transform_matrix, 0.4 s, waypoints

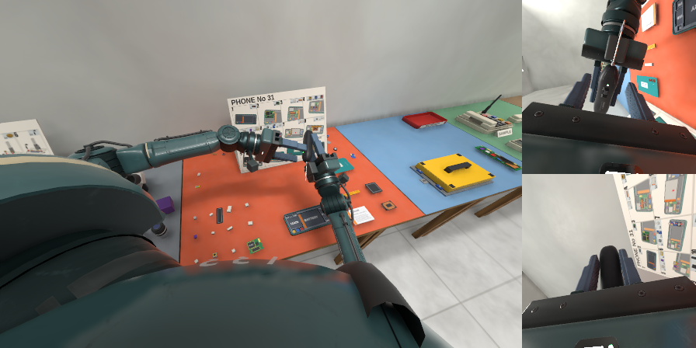R 579 114 219, 69 62 38, 19 35 -92, 32. L 511 134 212, 43 -87 -23, 18 34 -92, 56. Base. Head 28 47. Camera 100 38 557, 60 32 -73, 47 -88 0
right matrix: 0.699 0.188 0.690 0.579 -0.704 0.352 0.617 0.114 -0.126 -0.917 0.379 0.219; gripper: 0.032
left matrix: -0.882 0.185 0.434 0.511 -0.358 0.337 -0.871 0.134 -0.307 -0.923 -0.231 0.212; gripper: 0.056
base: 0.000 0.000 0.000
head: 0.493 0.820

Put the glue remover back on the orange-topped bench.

right matrix: 0.700 0.188 0.689 0.579 -0.703 0.352 0.618 0.115 -0.127 -0.917 0.379 0.218; gripper: 0.027
left matrix: -0.882 0.185 0.434 0.520 -0.358 0.337 -0.871 0.112 -0.307 -0.923 -0.230 0.207
